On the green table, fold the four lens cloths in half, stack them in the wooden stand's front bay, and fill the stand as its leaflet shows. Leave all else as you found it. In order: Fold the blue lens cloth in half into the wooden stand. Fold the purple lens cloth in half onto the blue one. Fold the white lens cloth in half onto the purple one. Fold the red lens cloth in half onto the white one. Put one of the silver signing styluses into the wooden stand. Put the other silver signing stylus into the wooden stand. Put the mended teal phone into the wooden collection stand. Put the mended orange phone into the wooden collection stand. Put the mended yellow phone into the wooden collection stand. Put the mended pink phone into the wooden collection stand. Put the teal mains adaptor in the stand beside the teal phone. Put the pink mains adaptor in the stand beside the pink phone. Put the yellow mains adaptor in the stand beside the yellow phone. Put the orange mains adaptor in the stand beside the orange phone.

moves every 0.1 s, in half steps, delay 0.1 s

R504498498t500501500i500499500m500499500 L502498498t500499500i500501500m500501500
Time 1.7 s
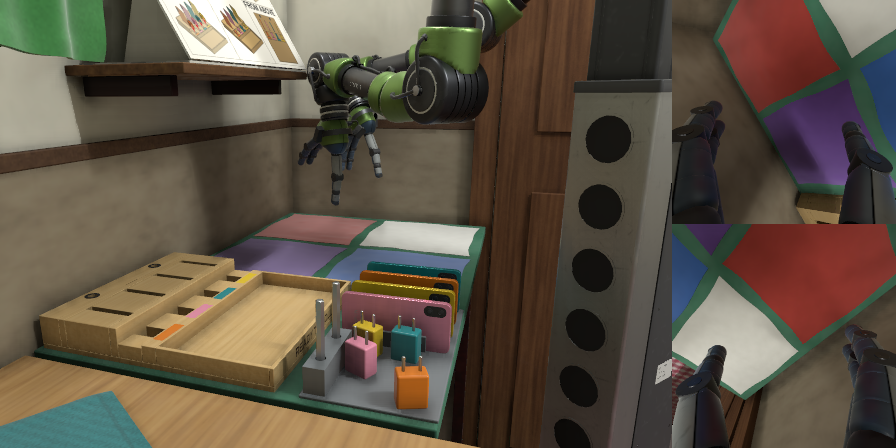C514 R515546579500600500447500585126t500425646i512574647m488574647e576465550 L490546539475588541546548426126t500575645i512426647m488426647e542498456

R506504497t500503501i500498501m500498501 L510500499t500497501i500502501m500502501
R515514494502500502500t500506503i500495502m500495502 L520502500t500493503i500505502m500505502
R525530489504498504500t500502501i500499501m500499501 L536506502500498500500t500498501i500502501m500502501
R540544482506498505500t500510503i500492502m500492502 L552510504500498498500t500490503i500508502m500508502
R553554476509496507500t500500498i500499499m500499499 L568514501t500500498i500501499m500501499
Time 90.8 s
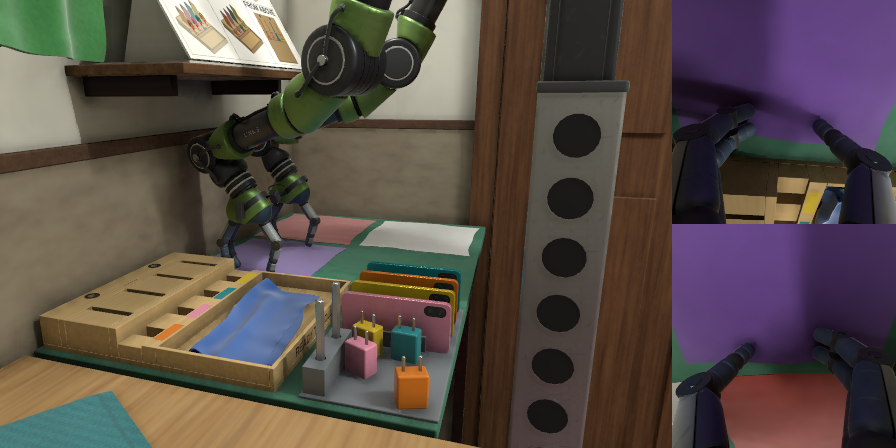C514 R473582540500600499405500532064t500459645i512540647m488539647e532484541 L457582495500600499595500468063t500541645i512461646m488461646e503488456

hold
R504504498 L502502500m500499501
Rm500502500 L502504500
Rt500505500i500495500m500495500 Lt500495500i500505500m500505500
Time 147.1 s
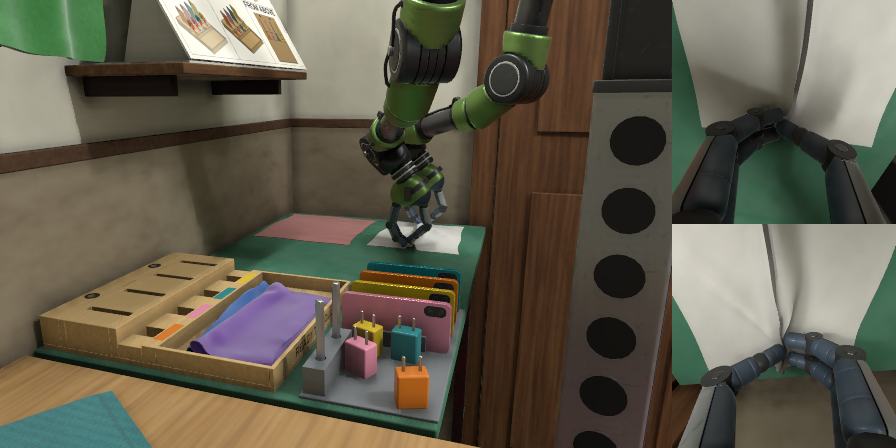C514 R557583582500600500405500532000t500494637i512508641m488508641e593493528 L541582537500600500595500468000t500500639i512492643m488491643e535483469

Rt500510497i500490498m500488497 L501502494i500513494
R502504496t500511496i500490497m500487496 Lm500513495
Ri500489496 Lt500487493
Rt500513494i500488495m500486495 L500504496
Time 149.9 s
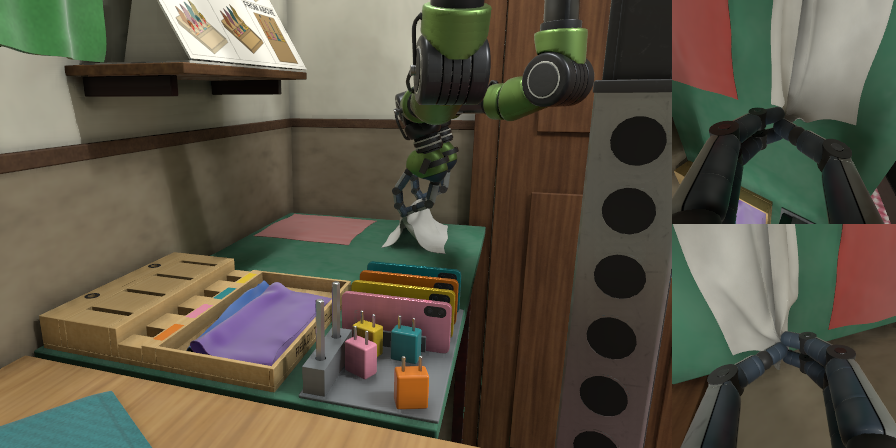C514 R554562580464593512412462530000t500495641i512505644m488505644e609493508 L539562534464592512588538471000t500498639i512492645m488494643e542492446

R480432478508500523500 L480434476506500523500
R479434476506500521500 L477434475506500521500
R475438475506500517500 L475438475506500519500
R472440477504500515500 L472440477504500515500
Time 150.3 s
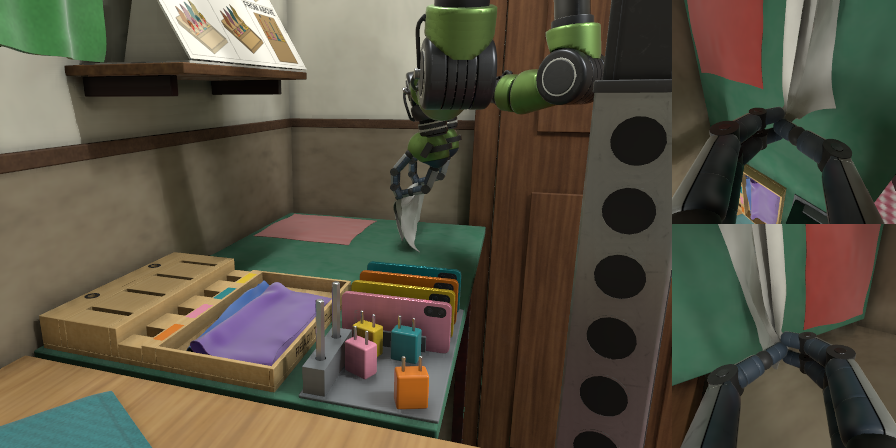C514 R551551577453587516418451528000t500495641i512505644m488505644e613492502 L535551531453587516582550472000t500498639i512492645m488494644e542493440

R472446477505500513500 L472446477505500513500
R472454479503500510500 L472454479503500510500
R478464483503500508500 L478464482
R483474486 L483474486501500506500
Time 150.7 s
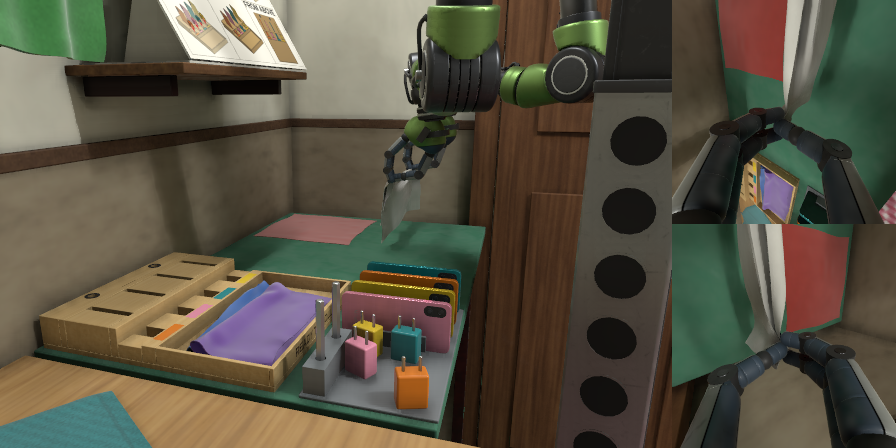C514 R546543574448583518421445527000t500495641i512505644m488505644e615492501 L530543527448583518579555473000t500498639i512492645m488494644e542494436

R491484491
hold
L498498498
hold
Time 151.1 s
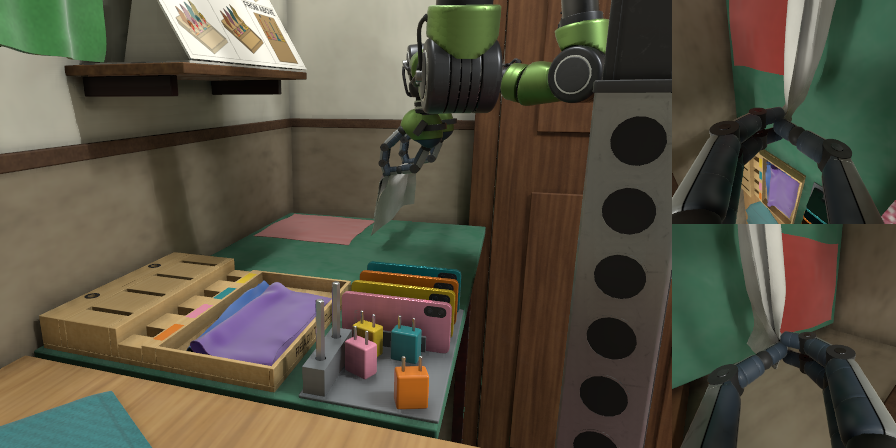C514 R544541573446582518422443526000t500495641i512505644m488505644e616492501 L528540526446582519578557474000t500498639i512492645m488494644e542494435

hold
hold
B500500501
B501499509
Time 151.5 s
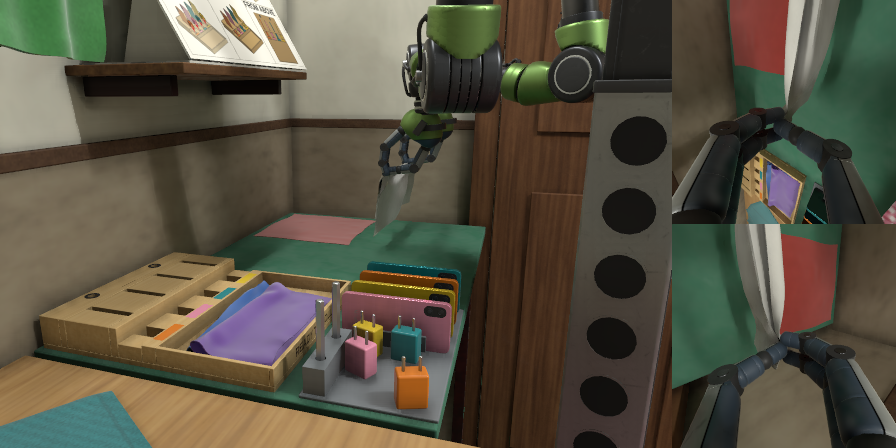C514 R544541573446582518422443526000t500495641i512505644m488505644e616492501 L528540526446582519578557473000t500498639i512492645m488494644e542494435

B502497523
B503495538
R500500500m500485492 B504493550
B505492560
